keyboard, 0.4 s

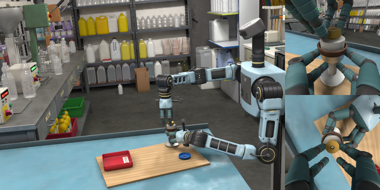R 77 628 1676, 0 100 0, -15 0 -99, 27, tips 19 -22 131, 19 22 131, -19 17 130, -19 -17 130. L 99 697 1667, -52 18 84, 85 1 53, 45, tips 19 31 130, 19 -31 131, -19 -16 130, -19 16 130. Base. Camera 771, -2 27 96, 100 8 0

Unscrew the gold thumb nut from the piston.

R> s4 q12 x19 thumb 0 30 -13 index 0 -41 -22 middle 0 -37 -23 ring 0 37 -24 L> x15
